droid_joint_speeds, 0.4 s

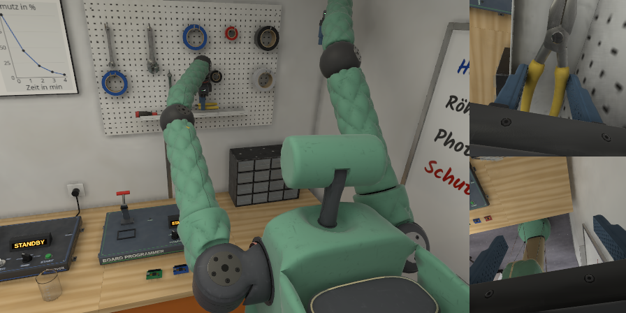R joints 147 -9 125 46 35 114 148, 791 -405 909, 0 0 -100, 0 -100 0, 110. L joints 116 8 -112 34 115 -91 -69, 1075 114 580, 19 -1 -98, 98 -4 19, 50. Torso joints 749. Camera -420 366 1005, 87 -25 -43, -27 -96 3

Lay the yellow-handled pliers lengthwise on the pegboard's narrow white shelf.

[0.01, 0.00, 0.00, 0.02, 0.00, 0.00, -0.01, 0.00, -0.04, 0.04, 0.02, 0.09, -0.04, 0.06, 0.05, 0.63, 0.000]
